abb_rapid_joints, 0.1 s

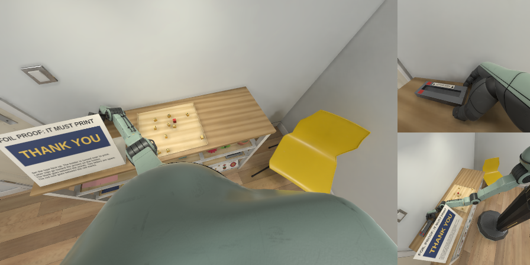R joints -21 45 40 29 -34 23, 823 404 19, 5 71 -70, 100 -6 1, 41, tips 19 15 149, 19 97 150, 8 53 90, -13 49 80. Torso joints 634. Base. Camera 94 -24 739, 49 -18 -85, -35 -94 0
MoveAbsJ [-21.0,45.3,40.1,28.8,-33.9,23.5], vmax, fine, tool0;
g_MoveTo 40.9;
Set_thumb [19.5,15.0,148.9];
Set_index [19.3,97.4,150.1];
Set_middle [7.8,52.6,89.7];
Set_ring [-13.0,48.6,79.6];
Set_torso [634.0];
Set_base [0.0,0.0,0.0];

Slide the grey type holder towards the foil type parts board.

MoveAbsJ [-21.0,45.3,40.2,28.8,-34.0,23.5], vmax, fine, tool0;
g_MoveTo 34.9;
Set_thumb [19.5,20.0,148.9];
Set_index [19.3,92.4,150.1];
Set_middle [7.8,52.6,89.1];
Set_ring [-12.9,48.5,79.6];
